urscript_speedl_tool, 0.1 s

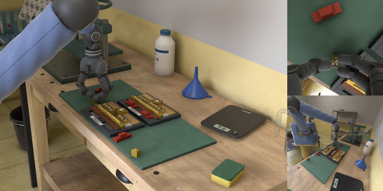R -191 709 1526, -1 100 -1, 91 0 -41, 11, tips 0 -18 159, 15 15 160, -15 15 160. Base. Camera 1626, 0 42 91, 100 -1 0

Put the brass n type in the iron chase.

speedl(in_tool([-0.006, 0.008, -0.093, 0.00, 0.00, 0.00]), a=5)
rq_move(255)
set_thumb([0.000, 0.010, -0.007])
set_index([0.000, 0.000, 0.000])
set_middle([0.000, 0.000, 0.000])
set_base([0.000, 0.000, 0.00])
